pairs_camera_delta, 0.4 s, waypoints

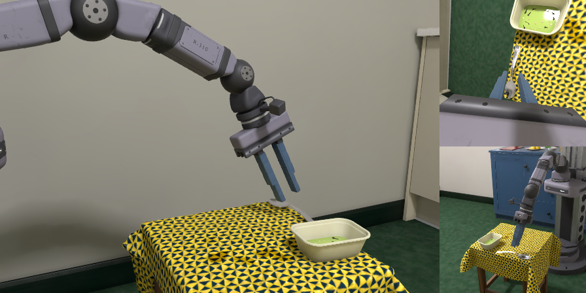R 148 98 883, 41 88 22, -82 46 -33, 31. Camera 805, 0 -97 -23

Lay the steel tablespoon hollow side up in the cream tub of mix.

position x=+2 y=+4 z=+5 rotation rx=+0.0 ry=+0.0 rz=-0.1
